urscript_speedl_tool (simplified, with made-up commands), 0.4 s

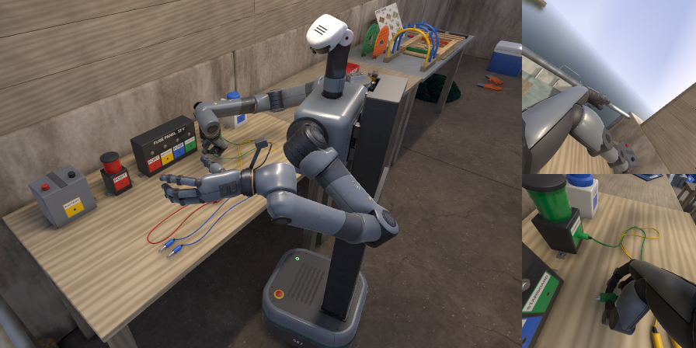R -223 853 1240, -49 87 6, 73 37 58, 2, tips 16 32 107, 25 56 109, 6 45 63, -14 43 57. L -173 490 641, -78 10 62, 62 1 78, 96, tips 17 13 122, 29 -106 123, 6 -107 125, -18 -107 121. Base. Camera 898, 0 61 79, 100 0 0

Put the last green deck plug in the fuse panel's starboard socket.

right: speedl(in_tool([0.016, -0.023, 0.041, -0.10, 0.06, 0.29]), a=5)
right: rq_move(255)
right: set_thumb([0.002, -0.014, 0.009])
right: set_index([0.000, 0.014, 0.009])
right: set_middle([0.000, 0.000, 0.000])
right: set_ring([0.000, 0.000, 0.000])
left: speedl(in_tool([0.000, 0.000, 0.000, 0.00, 0.00, 0.00]), a=5)
left: rq_move(0)
left: set_thumb([0.000, 0.000, 0.000])
left: set_index([0.000, 0.000, 0.000])
left: set_middle([0.000, 0.000, 0.000])
left: set_ring([0.000, 0.000, 0.000])
set_base([0.000, 0.000, 0.000])
